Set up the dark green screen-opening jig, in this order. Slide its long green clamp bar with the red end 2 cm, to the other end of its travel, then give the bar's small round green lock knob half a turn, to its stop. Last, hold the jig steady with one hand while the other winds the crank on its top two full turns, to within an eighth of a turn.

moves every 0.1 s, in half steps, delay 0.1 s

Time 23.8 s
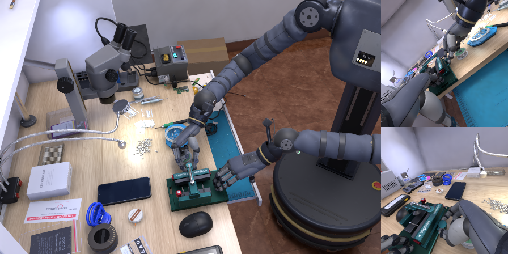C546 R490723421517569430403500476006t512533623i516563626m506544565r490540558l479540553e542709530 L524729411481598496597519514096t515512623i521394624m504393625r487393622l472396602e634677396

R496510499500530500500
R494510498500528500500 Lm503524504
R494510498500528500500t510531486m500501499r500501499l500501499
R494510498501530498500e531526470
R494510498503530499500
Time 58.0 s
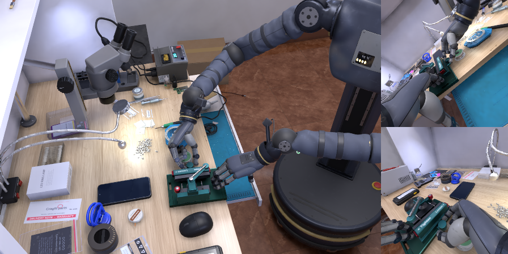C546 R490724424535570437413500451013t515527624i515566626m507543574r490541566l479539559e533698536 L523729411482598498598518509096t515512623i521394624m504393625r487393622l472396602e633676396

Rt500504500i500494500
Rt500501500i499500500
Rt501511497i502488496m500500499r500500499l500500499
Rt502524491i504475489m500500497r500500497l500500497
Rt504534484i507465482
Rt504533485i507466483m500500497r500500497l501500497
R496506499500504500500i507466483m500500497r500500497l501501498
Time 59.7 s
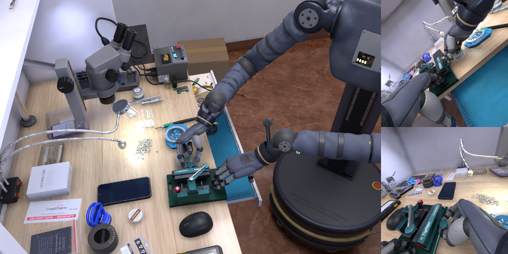C546 R491724423503569428400500495005t512534623i516564626m507545563r490542556l478541551e547713530 L523729412482598498598518508096t515512623i521394624m504393625r487393622l472396602e633676396

R497506503500530500500t509529487r499501499
R497506503502532501500
R497506503503532499500e527522463 Lm502529502
R497504501503532499500
R497504503502532501500
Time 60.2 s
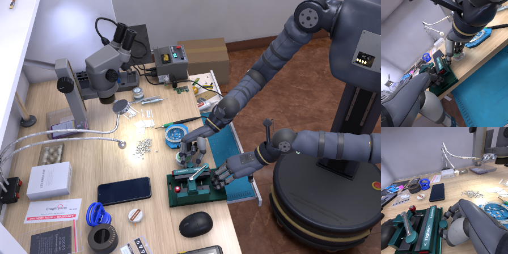C546 R491724423484569430403500523006t513534623i517563626m507545562r490543556l478542551e555720520 L523729412482598498598518508096t515512623i521394624m503393625r487393622l472396602e633676396

R499504504500530500500
R499506502500530500500t510530487
R497504501502526501500
R496504501 Lm502528503
hold
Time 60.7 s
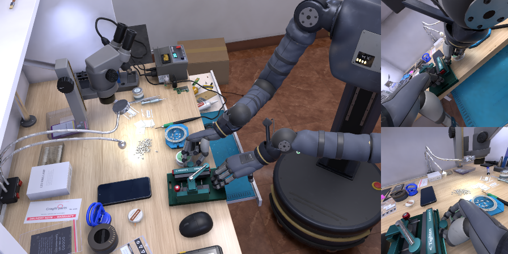C546 R491724424469569435410500543006t512534623i517563626m507545562r490543556l478542551e561723511 L523729412482598498598518508096t515512623i521394624m504393625r487393622l472396602e633676396

hold
R494506498
R494506498500498500500t507517494i502479492 L511548497
R493506496500490500500t501501500i500498500 Lm501530502
R493506496502484501500t500499500i500501500
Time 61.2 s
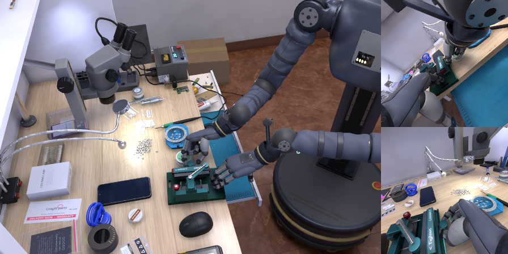C546 R491724424471569434408500540006t511534623i516564626m507545562r490543556l478542551e560722513 L523729412482598498598518508096t515512623i521394624m505391625r487393622l472396602e633676396

R494506498502480501500t500497500i500502500
R495506496500482500500t500497500i500503499e480490529 Lm500531502
R495506496501488498500t501493500i500505499m500499502r500499502l500499501
R495506496501492498500t503491501m500498507r500499504l500498504 L512548496
R495504496500494500500t504491502i499502500m500499508r501497504l501497504
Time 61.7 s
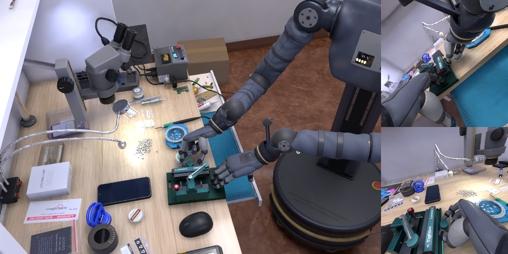C546 R490724424480569431404500527014t511529622i516570625m507544565r490542558l478541552e556720519 L523729412482598498598518508096t515512623i521394624m505392625r487393622l472396602e633676396

R496500501500488500500t505491502m500499507r500499505l501499505 Lm500531501
R494492506500480500500t506492502i499499500m499500505
R492486512501474498500t506494502r500500503l500500502
R490484518501470498500t502500501m500500502r500500502l500500502
R491484516500474500500t499503500r500500502
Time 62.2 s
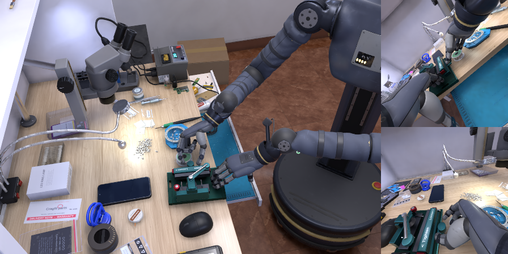C546 R490720427494569428400500508022t518520625i515570625m506543573r490540563l478539557e550715529 L523729412482598498598518508096t515512623i521394624m504394625r487393622l472396602e633676396

R494494506500486500500t498504499r500500502l501500502 Lm501529502
Rt498503499r500500502 L513548494
hold
hold
Lm500528503
R492500497503498499500t500504500i500495500
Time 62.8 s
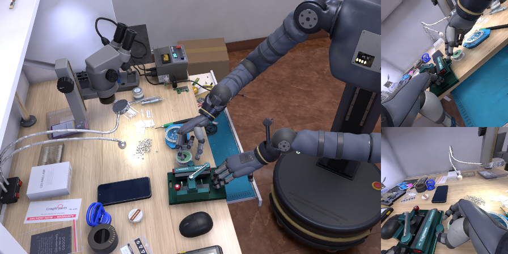C546 R490719429499569428400499501018t515524624i515570625m507543574r490540566l479539559e548713532 L523729412482598498598518508096t515512623i521394624m505394625r487393622l472396602e633676396

R480480496515492501500 Lm500527503
R473460493525486502500t500504500i500495500
R473454487528482503500t500504500i500495500
R482462479530482504500i500495500
R499474466531482502500t499504500i500495500
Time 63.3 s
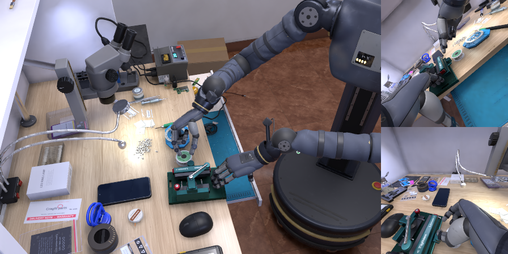C546 R486710427504581442401498490009t515529624i515564626m507543574r490540566l479539559e534703526 L523729412482598498598518508096t515512623i521394624m505393625r487393622l472396602e633676396

R513486454529482501500t500504500i501494500 Lm499527503
R522492446528482503500t500504500i501495500
R523500451527484503500t500504500m500500501e480476441
R517518468516490501500t500504500
R514532484506496500500t500501500i500498500
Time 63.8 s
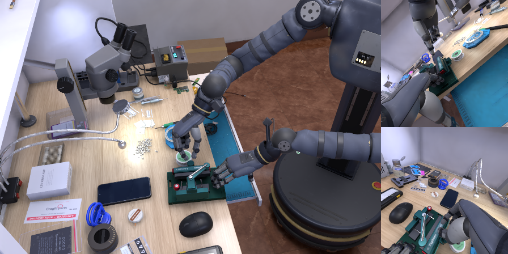C546 R492706417509593466403499474000t515535624i516557626m507543574r490540566l479539559e528697511 L523729412482598498598518507096t515512623i521394624m504393625r487393622l472396602e633676396

R516524489t500505498i501493498m500500499r500500499l500500499
R523512489t499500500i500499500m500501500r500500501l500500501
R527506484t500501500i500502500 Lm501528503
R529506476r500500501l500500501
R530504461
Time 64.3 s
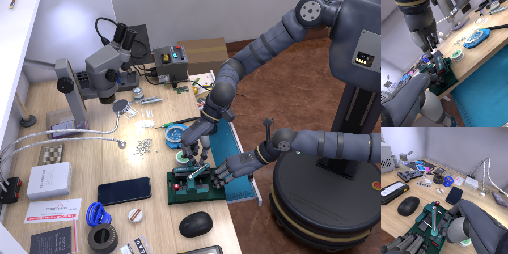C546 R499710414509594467404500473000t515537624i517555625m507544574r490540566l479539560e531699509 L523729412482598498598518507096t515512623i521394624m503392625r487393622l472396602e633676396

R527506450
R517506442
R505506441
R490504440
R477504442
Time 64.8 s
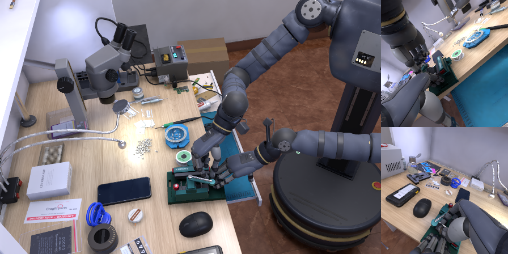C546 R505710400509594467404500473000t515538624i517556625m507544574r490540566l478539560e533699494 L523729412482598498598518508096t515512623i521394624m504392625r487393622l472396602e633676396

R463506448
R451506456 Lm501529503
R444504471
R441504482
R435506497
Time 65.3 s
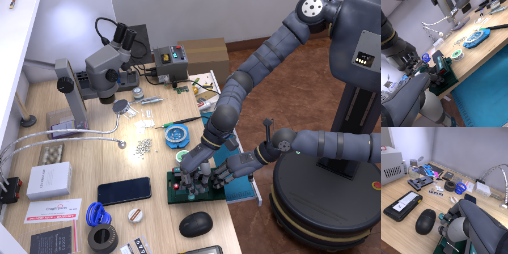C546 R494710389509594467404500473000t515538624i517556625m507544574r490540566l478539560e533693485 L523729412482598498598518508096t515512623i521394624m504392625r487393622l472396602e633676396

R437506511500500500500e482480509 Lm500530502
R443506525
R452506537
R463506547
R475506551
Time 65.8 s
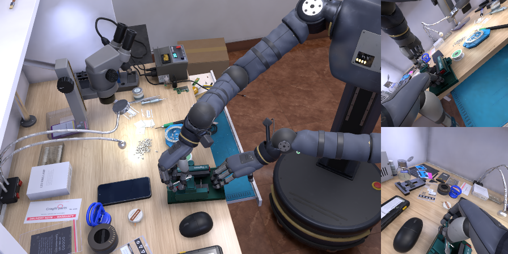C546 R480710396509594467404500473000t515538624i517556625m507544574r490540566l478539560e528691491 L523729412482598498598518508096t515512623i521394624m504392625r487393622l472396602e633676396

R491506554
R503506556
R518506552 Lm500530502
R530506544
R540506532
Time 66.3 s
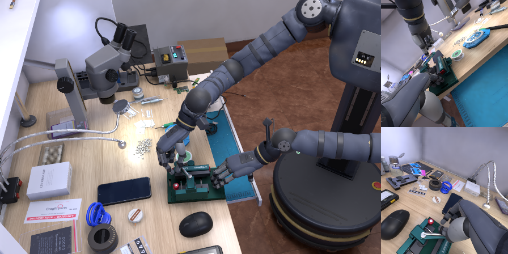C546 R481710412508594467404499473000t515538624i517556625m507544574r490540566l478539560e527695506 L523729412482598498598518507096t515512623i521394624m504393625r487393622l472396602e633676396

R547506522
R554508508
R554506495e506508506
R551506479
R543506472
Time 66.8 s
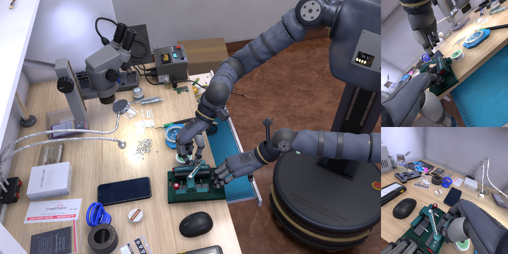C546 R496710415508594467404499473000t515538624i517556625m507544574r490540566l478539560e530698510 L523729412482598498598518507096t515512623i521394624m504393625r487393622l472396602e633676396

R522506478
R503504491 Lm500529503
hold
hold
Lm501528503
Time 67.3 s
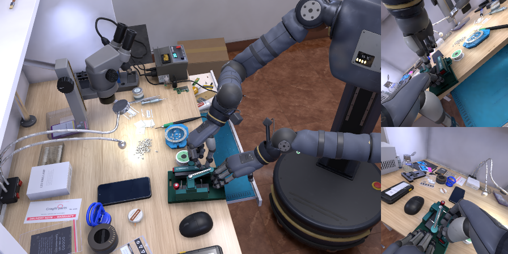C546 R501710412509594467404500473000t515538624i517556625m507544574r490540566l478539560e531699508 L523729412482598498598518507096t515512623i521394624m504393625r487393622l472396602e633676396

hold
R493506496
hold
hold
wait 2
R508506475
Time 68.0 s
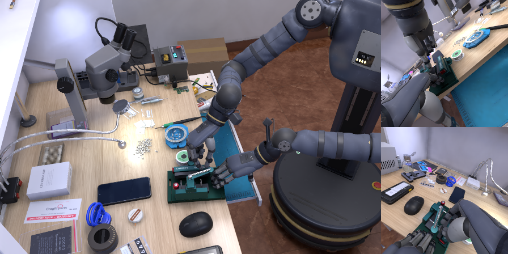C546 R501710412509594467404500473000t515538624i517556625m507544574r490540566l478539560e530699508 L523729412482598498598518508096t515512623i521394624m505392625r487393622l472396602e633676396

R518506451
R514504439
R501504439 Lm500530502
R488506441t500504499i500495499m500500499r500500499l500500499
R475506443t501508498i501491497m500500497r500500497l501500497
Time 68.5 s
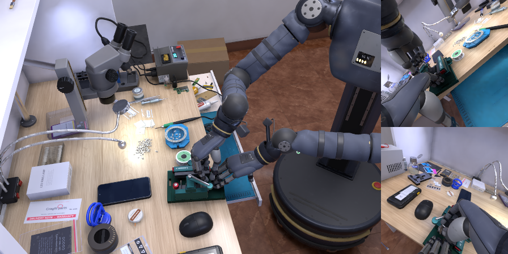C546 R504710398509594467404500473000t515539624i516555625m507544574r490540566l478539560e533698494 L523729412482598498598518507096t515512623i521394624m504392625r487393622l472396602e633676396

R461506451t500508497
R452506461t499497501i499503501m500499501r500500501l500500501
R444504473l500500502 Lm499530502
R440504484t500497501
R439506499
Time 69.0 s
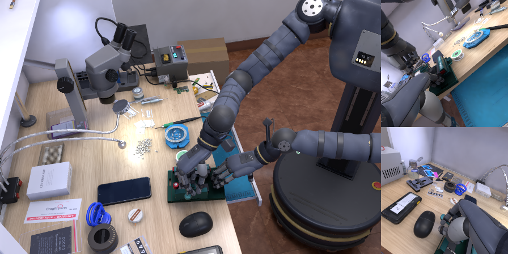C546 R491710389509594467404500473000t515538624i516555625m507543574r490540566l479539560e532692485 L523729412482598498598518507096t515512623i521394624m504393625r487393622l472396602e633676396

R439506511i500501500
R445506526e482488522
R452506537e480492534
R464506545 Lm501529503
R477506551
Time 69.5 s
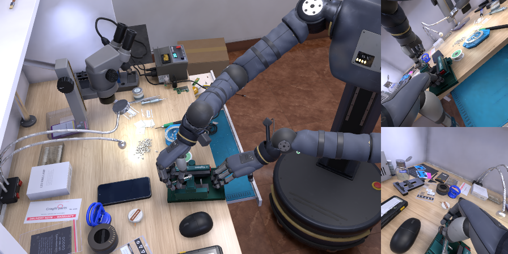C546 R479710397509594467404500473000t515538624i516556625m507543574r490540566l479539560e528690491 L523729412482598498598518507096t515512623i521394624m503393625r487393622l472396602e633676396

R491506554
R503506554
R517506550 Lm501529503
R526506542
R530506531
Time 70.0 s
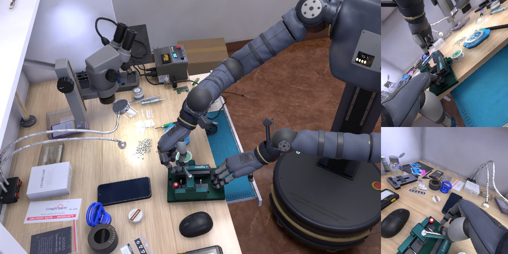C546 R482710412508594467404499473000t515538624i516556625m507543574r490540566l479539560e527694506 L523729412482598498598518508096t515512623i521394624m504392625r487393622l472396602e633676396

R531508521
R526508511
R518504504
R503494499
R487482494 Lm500530502
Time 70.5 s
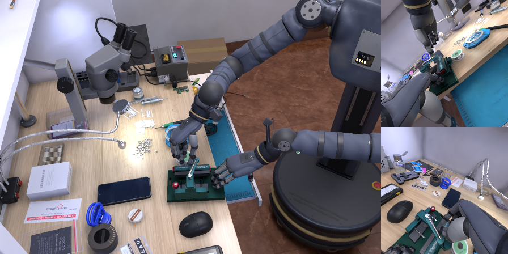C546 R489709416509594467404499473000t515538624i516556625m507543574r490540566l479539560e528696511 L523729412482598498598518508096t515512623i521394624m504392625r487393622l472396602e633676396

R482468492
R485462493
R489476496
hold
R495506496
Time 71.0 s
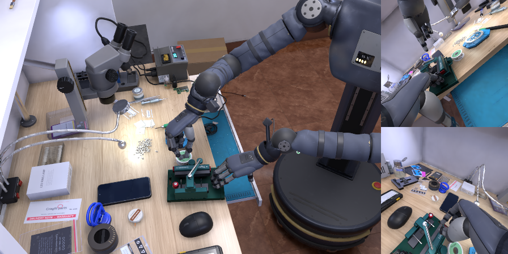C546 R486701415509594467404500473000t515538624i516556625m507543574r490540566l479539560e526692508 L523729412482598498598518507096t515512623i521394624m504393625r487393622l472396602e633676396

hold
hold
hold
hold
R496490501t500497500i500503500 L510530495
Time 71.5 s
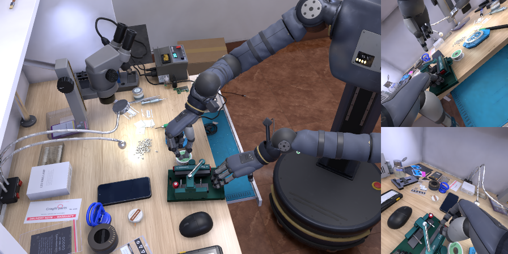C546 R486701415509594467404500473000t515538624i516556625m507543574r490540566l479539560e526692508 L523729412482598498598518507096t515512623i521394624m504393625r487393622l472396602e633676396

R494474504t500489500i499512500 L510512495503500480500
R494468511t500481500i499520500 L509492497m499529502
R498466518t500475500i499525500 L511472499
R500466525e489482520 L521458501501500490500m500517500
R498470531 L528446499m500492500
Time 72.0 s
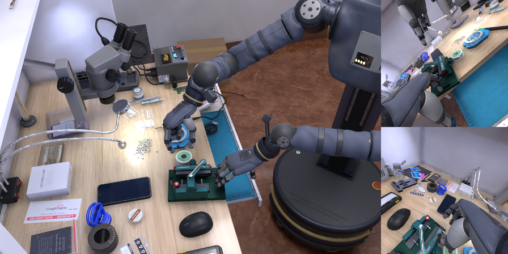C546 R485693419509594467404500473035t515513624i515582626m507543574r490540566l479539560e523689510 L526722412489599499599511507090t515512623i521394624m504420627r487393622l472396602e633672394

R497474535 L539446498501502496500m500480500
R496478537 L546448496m500480499e532470462
R497478535 L550446496m500484498
R497478533 L548448495
R499486521 L530468497
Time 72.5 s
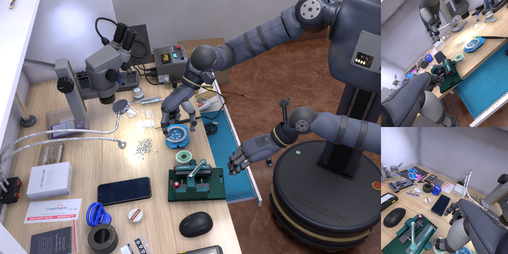C546 R484686429509594467404500473040t515509624i515584625m507543574r490540566l479539560e521686517 L538707411491600499599509506096t515512623i521394624m504396626r487393622l472396602e642664384

hold
L500502500
hold
L500500500
hold
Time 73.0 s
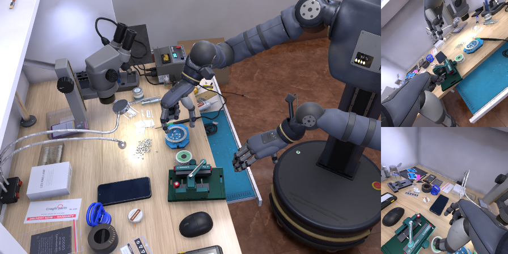C546 R484686430509594467404500473040t515509624i515584625m507543574r490540566l479539560e521685517 L539706411491600500599509506096t515512623i521394624m504394626r487393622l472396602e643664383

R502498501
R503496503 L500500500
R505496504 L500498500
hold
hold
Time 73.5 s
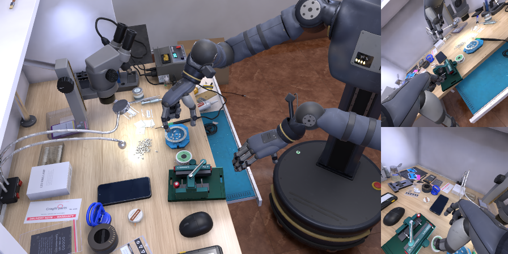C546 R485685430509594467404500473040t515509624i515584625m507543574r490540566l479539560e521685518 L539706411491600500599509506096t515512623i521394624m504394626r487393622l472396602e643664383

R500500500
hold
hold
hold
hold
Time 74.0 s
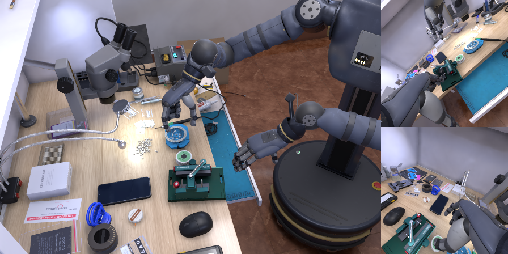C546 R485685430509594467404500473040t515509624i515584625m507543574r490540566l479539560e521685518 L539706411491600500599509506096t515512623i521394624m504394626r487393622l472396602e643664383

hold
hold
hold
hold
hold
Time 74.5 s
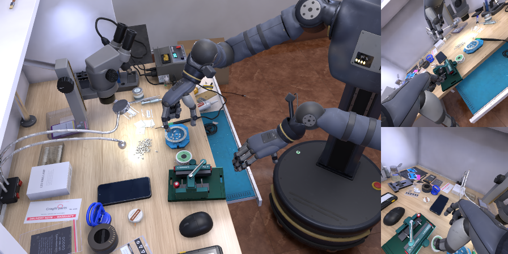C546 R485685430509594467404500473040t515509624i515584625m507543574r490540566l479539560e521685518 L539706411491600500599509506096t515512623i521394624m504394626r487393622l472396602e643664383

done
